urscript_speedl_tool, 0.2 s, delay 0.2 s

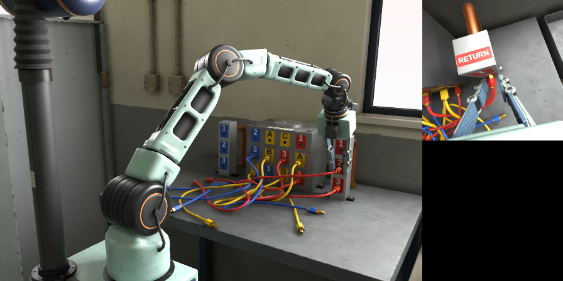R 393 350 1180, 21 92 32, 82 1 -57, 30. Base. Camera 474, 0 23 97, 100 0 0

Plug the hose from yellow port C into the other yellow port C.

speedl(in_tool([-0.032, -0.031, -0.088, -0.21, 0.04, 0.44]), a=5)
rq_move(200)
set_base([0.000, 0.000, 0.00])
